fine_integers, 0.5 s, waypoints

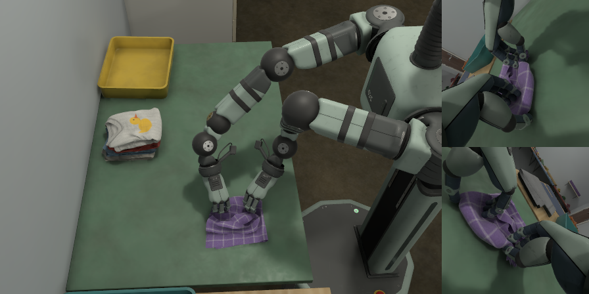R 522 81 801, -1 5 -100, -27 96 5, 0, tips 20 38 102, 24 50 106, 3 47 105, -11 42 102. L 425 66 794, 6 5 -100, -68 -73 -8, 35, tips 12 -15 104, 18 -63 105, 3 -63 105, -10 -64 102. Base. Camera 551 741 1920, -3 -62 -79, -100 5 -1
52248,8071,80091,-4337,31101,752,0,1974,3789,10195,2373,4969,10560,321,4661,10512,-1059,4181,10242,42548,6603,79373,-28525,11272,-599,3518,1194,-1522,10393,1762,-6294,10545,339,-6306,10507,-1005,-6390,10188,0,0,0

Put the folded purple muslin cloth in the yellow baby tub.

52356,8155,80142,-4246,31113,747,0,1678,6090,8896,1659,3137,9728,391,3703,10020,-1059,4263,10242,42533,6632,79032,-28487,11253,-591,1324,1309,-2174,10457,1761,-5417,10548,340,-5582,10512,-1003,-5755,10188,0,1,1
